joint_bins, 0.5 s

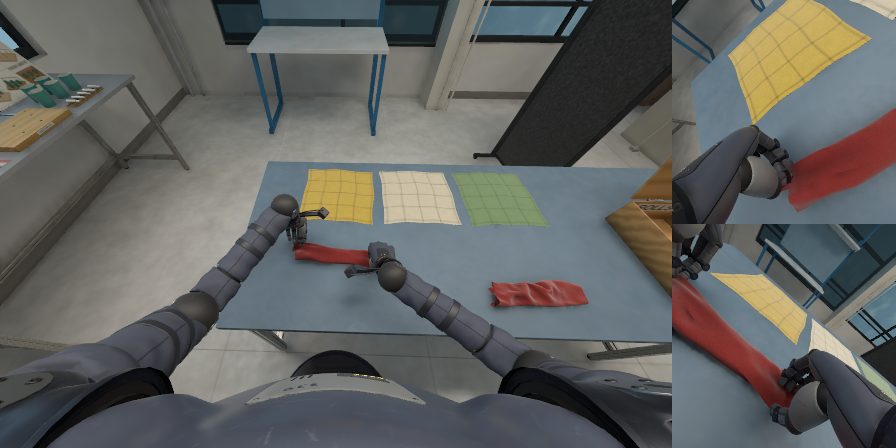R joints 9 29 -49 106 -12 -63 61, 464 -124 22, 13 0 -99, 99 -1 13, 26, tips 15 26 124, 21 67 125, 4 68 125, -12 68 122, -27 71 110. L joints 28 13 -35 81 19 -84 31, 528 119 39, -37 0 -93, -93 2 37, 0, tips 15 -43 122, 21 -57 125, 4 -56 125, -12 -52 122, -28 -54 109. Torso joints 834. Base. Head 0 54. Camera 123 0 716, 58 0 -81, 0 -100 0

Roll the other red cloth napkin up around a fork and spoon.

127 127 128 123 126 132 129 70 128 128 128 128 128 128 128 128 128 128 128 128 128 128 128 128 128 128 127 128 128 128 0 128 128 128 128 128 128 128 128 128 128 128 128 128 128 128 128 128 128 128 128 128
